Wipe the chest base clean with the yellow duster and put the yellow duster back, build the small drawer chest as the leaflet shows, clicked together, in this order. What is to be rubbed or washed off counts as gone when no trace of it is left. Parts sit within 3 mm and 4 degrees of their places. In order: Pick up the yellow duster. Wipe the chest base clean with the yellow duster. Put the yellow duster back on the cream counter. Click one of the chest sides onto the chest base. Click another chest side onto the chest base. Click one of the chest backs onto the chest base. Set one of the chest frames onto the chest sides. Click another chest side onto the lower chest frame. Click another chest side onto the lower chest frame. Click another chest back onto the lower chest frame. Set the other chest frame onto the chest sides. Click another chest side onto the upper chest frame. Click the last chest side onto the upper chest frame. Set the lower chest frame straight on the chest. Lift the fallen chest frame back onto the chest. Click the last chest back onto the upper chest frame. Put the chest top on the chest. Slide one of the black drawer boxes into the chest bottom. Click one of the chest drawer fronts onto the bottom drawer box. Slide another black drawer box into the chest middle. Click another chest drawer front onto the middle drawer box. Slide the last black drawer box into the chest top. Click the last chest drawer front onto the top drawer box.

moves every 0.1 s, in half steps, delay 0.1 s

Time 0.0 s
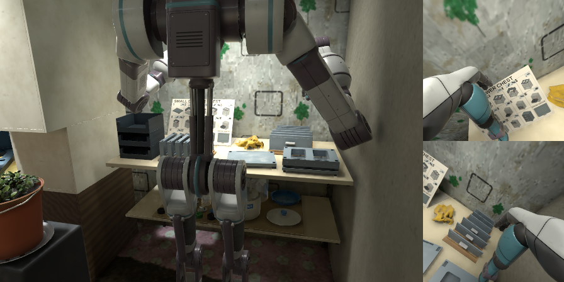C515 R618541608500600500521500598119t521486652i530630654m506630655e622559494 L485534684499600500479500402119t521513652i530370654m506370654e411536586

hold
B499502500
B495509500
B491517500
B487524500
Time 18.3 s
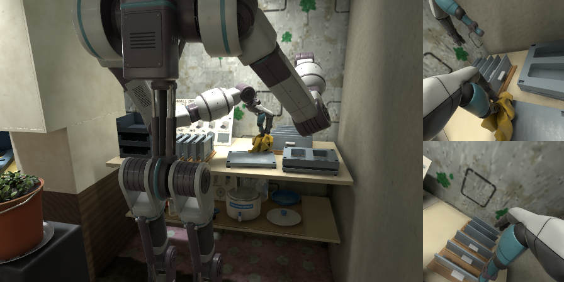C515 R615556639500600500525500597119t521486652i530630654m506630655e593550512 L571593613500600501416500445000t521453653i531436655m506438653e443562562

L506562492
L501558498
L500548498
L500534500
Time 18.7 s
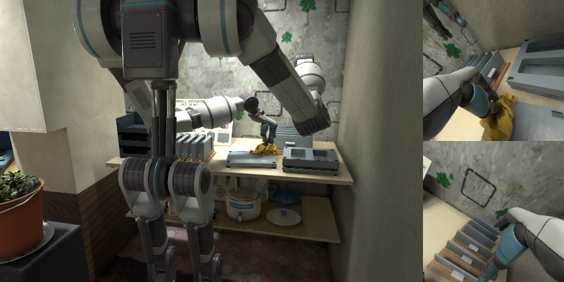C515 R615556639500600500525500597119t521486652i530630654m506630655e593550512 L572605611500600500416500445000t521453653i531436655m506438653e443564558

L500520502
L500508500
hold
hold
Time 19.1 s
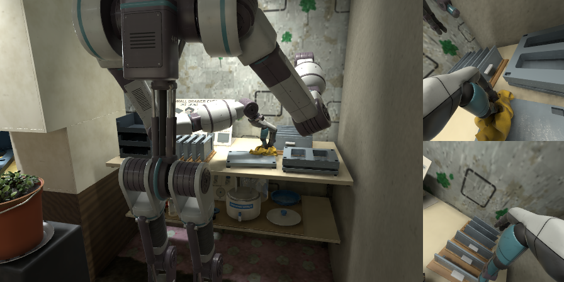C515 R615556639500600500525500597119t521486652i530630654m506630655e593550512 L572609611500600500416500445000t521453653i531436655m506438653e443564558

hold
hold
hold
L500502500
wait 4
L500502500
L498502500
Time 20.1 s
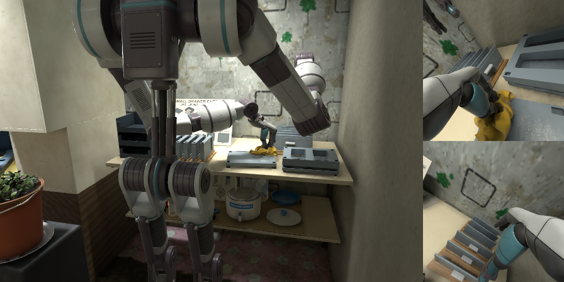C515 R615556639500600500525500597119t521486652i530630654m506630655e593550512 L572609611500600500416500445000t521453653i531436655m506438653e443565558

L484502502
L466504503
L437506506
L414506510
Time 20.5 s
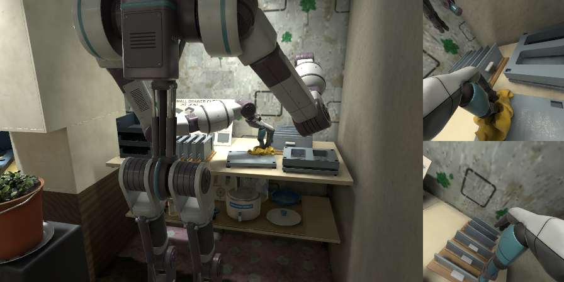C515 R615556639500600500525500597119t521486652i530630654m506630655e593550512 L565610612500600500416500445000t521453653i531436655m506438653e436566557

L398504514
L392504513
L388504512
L393506511
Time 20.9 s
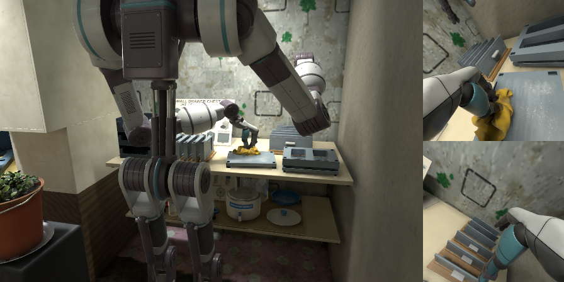C515 R615556639500600500525500597119t521486652i530630654m506630655e593550512 L543610614500600501416501445000t521453653i531436655m506438653e416569556

L407506507
L427504498
L452504475
L479504458
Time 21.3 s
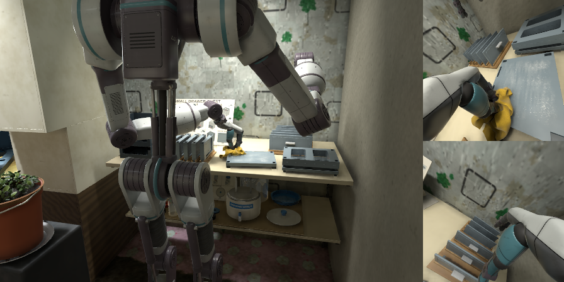C515 R615556639500600500525500597119t521486652i530630654m506630655e593550512 L527611613501600500416501445000t521453653i531436655m506438653e401569553

L511506454
L541504465
L572504475
L597504484
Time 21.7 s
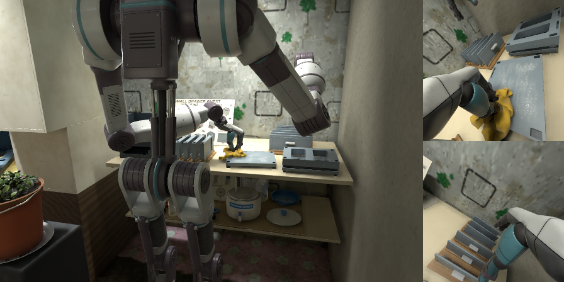C515 R615556639501600500525500597119t521486652i530630654m506630655e593550512 L534611606500600500416500445000t521453653i531436655m506438653e406571550

L610504486
L614504487
L612504486
L606504486
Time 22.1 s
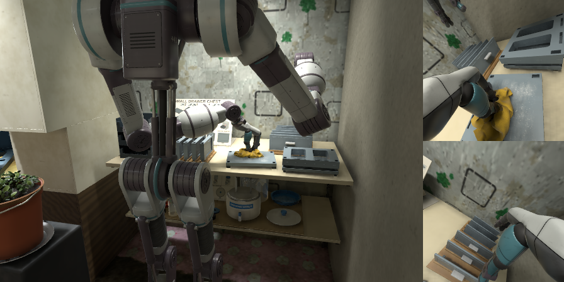C515 R615556639501600500525500597119t521486652i530630654m506630655e593550512 L556611603500600500416500445000t521453653i531436655m506438653e428571551

L588502482
L563502474
L531502459
L500502451
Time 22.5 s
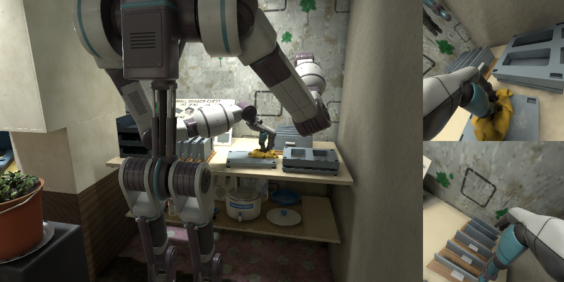C515 R615556639500600500525500597119t521486652i530630654m506630655e593550512 L570611598500600500416500445000t521453653i531436655m506438653e439571549

L469502460
L445504479
L419504498
L401504509
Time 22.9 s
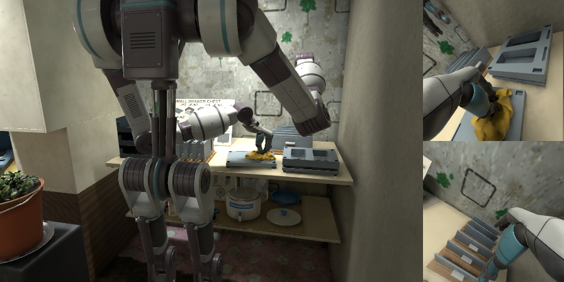C515 R615556639500600500525500597119t521486652i530630654m506630655e593550512 L559611592500600501416501445000t521453653i531436655m506438653e429574545

L390504514
L389506512
L392506513
L399506509
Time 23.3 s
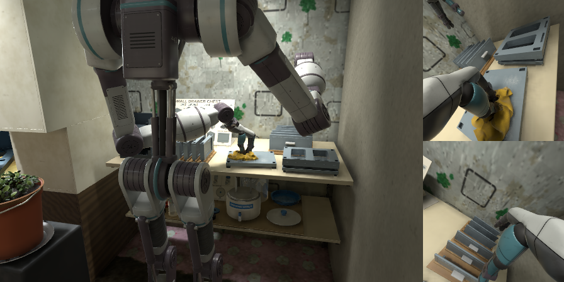C515 R615556639500600500525500597119t521486652i530630654m506630655e593550512 L537611595501600501416501445000t521453653i531436655m506438653e408575543

L421506497
L446506481
L474508461
L500508451
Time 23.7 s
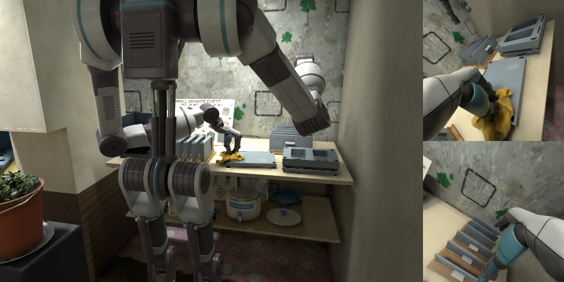C515 R615556639500600500525500597119t521486652i530630654m506630655e593550512 L525611592501600500416501445000t521453653i531436655m506438653e396575539

L532506457
L561506472
L589506484
L608506485
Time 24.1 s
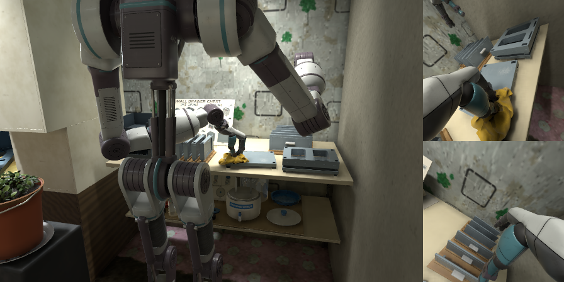C515 R615556639501600500525500597119t521486652i530630654m506630655e593550512 L535611585500600500416500445000t521453653i531436655m506438653e406577537

L614504487
L614504487
L608504487
L594502488
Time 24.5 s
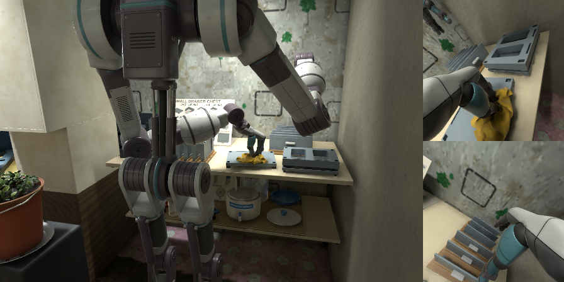C515 R615556639501600500525500597119t521486652i530630654m506630655e593550512 L558611582500600500416499445000t521453653i531436655m506438653e428577538

L572502490
L548502494
L524502498
hold
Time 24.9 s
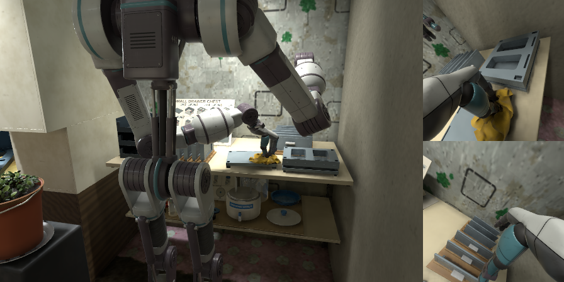C515 R615556639500600500525500597119t521486652i530630654m506630655e593550512 L569611581500600500416500445000t521453653i531436655m506438653e438576538

hold
hold
hold
L502488500
L500470500
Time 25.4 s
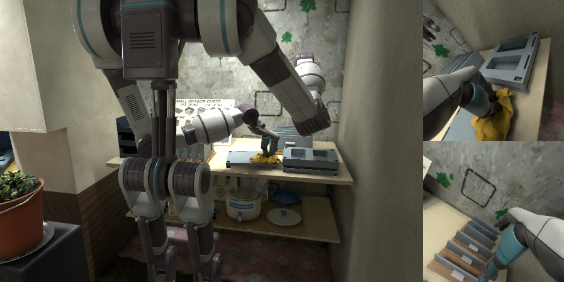C515 R615556639500600500525500597119t521486652i530630654m506630655e593550512 L569611581500600500416500445000t521453653i531436655m506438653e438576538

L500444502
L500428506
L497428528
L490440556
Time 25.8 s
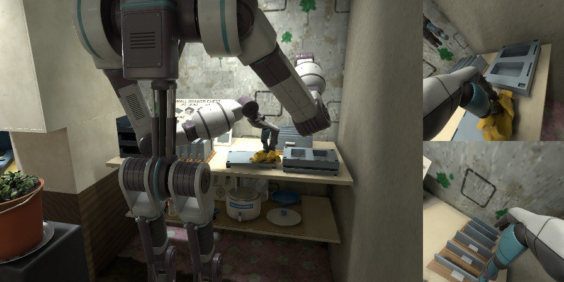C515 R615556639500600500525500597119t521486652i530630654m506630655e593550512 L569599582501600500416501445000t521453653i531436655m506438653e440574541

L484458591
L480470615
L475482630e493464568
L476490632e490462566
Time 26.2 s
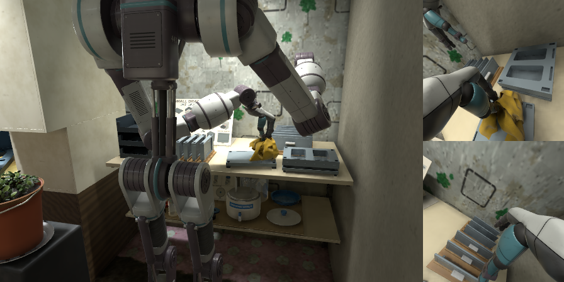C515 R615556639500600500525500597119t521486652i530630654m506630655e593550512 L565590602500600500416500445000t521453653i531436655m506438653e440568554

L476498632e493462562
L476502632e498460558
L476504634e502458555
L478506633501498498500e506456554
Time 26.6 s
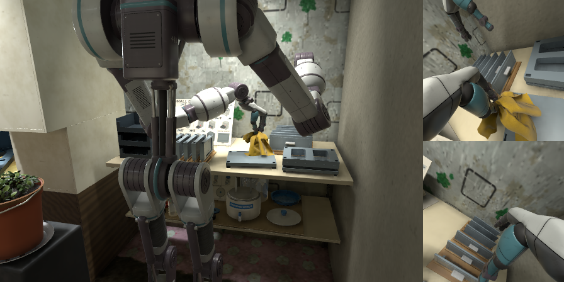C515 R615556639501600500525500597119t521486652i530630654m506630655e593550512 L560590630500600500416499445000t521453653i531436655m506438653e440559567

L478512632
L477518630
L479518621
L481522610
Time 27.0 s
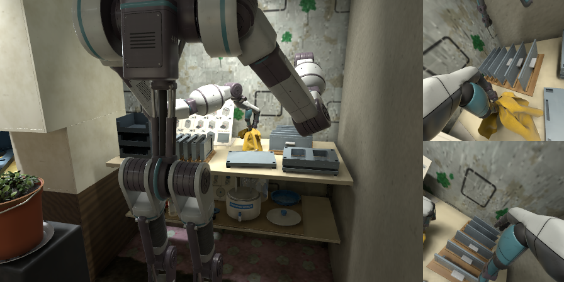C515 R615556639501600500525500597119t521486652i530630654m506630655e593550512 L555592658500600499417500445000t521453653i531436655m506438653e444548578

L484524584
L490528556
L496542526
L500558506
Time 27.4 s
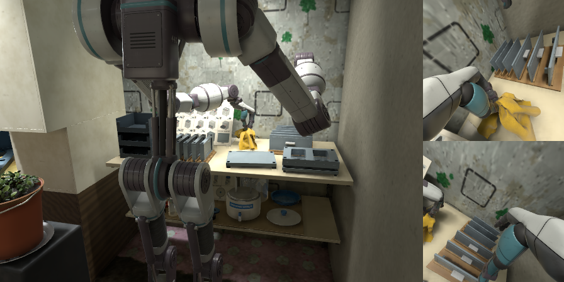C515 R615556639501600500525500597119t521486652i530630654m506630655e593550512 L552597674500600499417500445000t521453653i531436655m506438653e449541583

L501566498
L501562498e507502496
L501546498e500494502
L500530498e497494505
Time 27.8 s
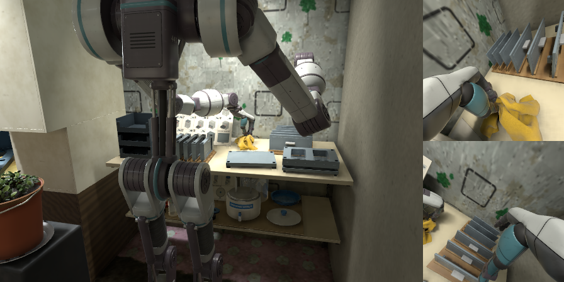C515 R615556639500600500525500597119t521486652i530630654m506630655e593550512 L553610674500600500417500445000t521453653i531436655m506438653e451541582

L500514500
hold
L500500500
hold
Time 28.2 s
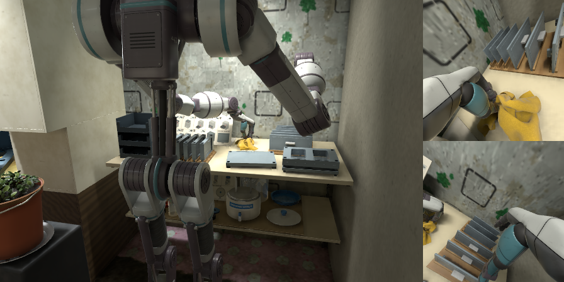C515 R615556639500600500525500597119t521486652i530630654m506630655e593550512 L553612674501600500417500445000t521453653i531436655m506438653e451541582

hold
hold
L500486500
L500468500
L500446500
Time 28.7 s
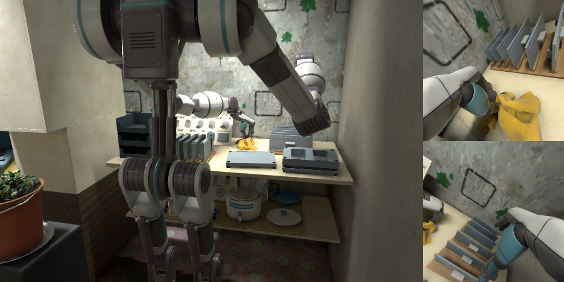C515 R615556639500600500525500597119t521486652i530630654m506630655e593550512 L553611674501600500417501445000t521453653i531436655m506438653e449541583

L500434498
L498434486
L498444469
L495454439
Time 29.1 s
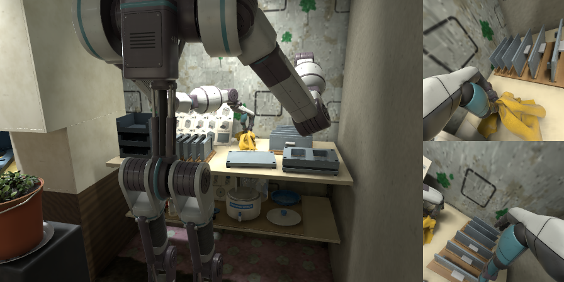C515 R615556639500600500525500597119t521486652i530630654m506630655e593550512 L552597672501600501417501445000t521453653i531436655m506438653e444542583

L496458410
L494464388
L493474376e449546463
L492486372e453546460
